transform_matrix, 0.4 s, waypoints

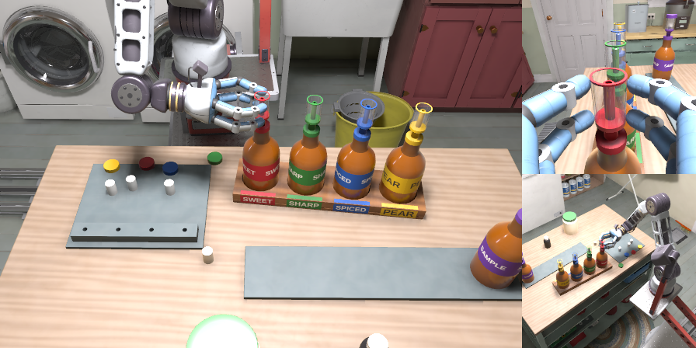R 719 135 243, 9 99 -13, 100 -9 -1, 32, tips 20 -23 145, 18 24 146, -18 24 146, -18 -23 146. Base. Camera 1485 74 862, -68 6 -73, 8 100 1
matrix: 0.023 0.996 0.086 0.719 0.125 -0.089 0.988 0.135 0.992 -0.012 -0.126 0.243; gripper: 0.032; thumb: 0.020 -0.023 0.145; index: 0.018 0.024 0.146; middle: -0.018 0.024 0.146; ring: -0.018 -0.023 0.146
base: 0.000 0.000 0.000

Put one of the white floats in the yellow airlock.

matrix: 0.023 0.996 0.086 0.719 0.129 -0.089 0.988 0.118 0.991 -0.012 -0.131 0.252; gripper: 0.042; thumb: 0.019 -0.029 0.146; index: 0.018 0.030 0.146; middle: -0.018 0.029 0.146; ring: -0.018 -0.029 0.146
